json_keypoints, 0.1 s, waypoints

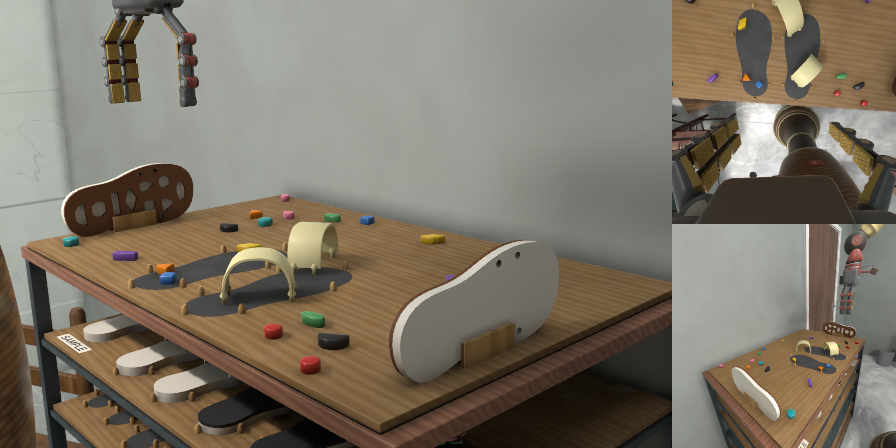R 482 127 289, 0 0 -100, 0 -100 0, 132. Base. Camera -96 -752 369, 70 67 -24, 69 -72 -3
{"arm": {"points": [482.2, 127.4, 408.6, 482.1, 203.2, 288.5, 482.1, 51.2, 288.6]}, "base": [0.0, 0.0, 0.000]}

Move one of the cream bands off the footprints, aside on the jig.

{"arm": {"points": [482.2, 127.4, 408.6, 482.1, 183.2, 288.5, 482.1, 71.2, 288.6]}}
